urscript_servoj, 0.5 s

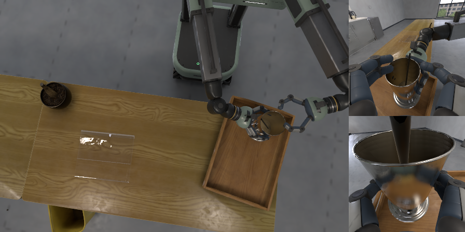R joints -18 80 232 73 -62 0, 696 254 917, 14 93 -34, 99 -15 0, 90, tips 0 -54 146, 12 52 147, -12 54 147. L joints 30 90 205 73 -98 -10, 676 266 1036, 35 -90 -28, -94 -33 -12, 53, tips 0 35 132, 12 -34 134, -12 -35 133. Torso joints 600. Camera 861 -91 1922, -15 -4 -99, -14 99 -2
servoj([-0.3114, 1.4020, 0.232, 1.2673, -1.0819, -0.0083]) # right
rq_move(73) # right
set_thumb([0.000, -0.054, 0.146]) # right
set_index([0.012, 0.052, 0.147]) # right
set_middle([-0.012, 0.054, 0.147]) # right
servoj([0.5259, 1.5629, 0.205, 1.2825, -1.7185, -0.1768]) # left
rq_move(149) # left
set_thumb([0.000, 0.035, 0.132]) # left
set_index([0.012, -0.034, 0.134]) # left
set_middle([-0.012, -0.035, 0.133]) # left
set_torso([0.600])

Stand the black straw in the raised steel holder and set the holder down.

servoj([-0.3105, 1.3111, 0.245, 1.3144, -1.0575, -0.1076]) # right
rq_move(102) # right
set_thumb([0.000, -0.022, 0.143]) # right
set_index([0.012, 0.025, 0.145]) # right
set_middle([-0.012, 0.027, 0.146]) # right
servoj([0.6571, 1.5847, 0.224, 1.2793, -1.8522, -0.1941]) # left
rq_move(148) # left
set_thumb([0.000, 0.036, 0.132]) # left
set_index([0.012, -0.034, 0.133]) # left
set_middle([-0.012, -0.034, 0.133]) # left
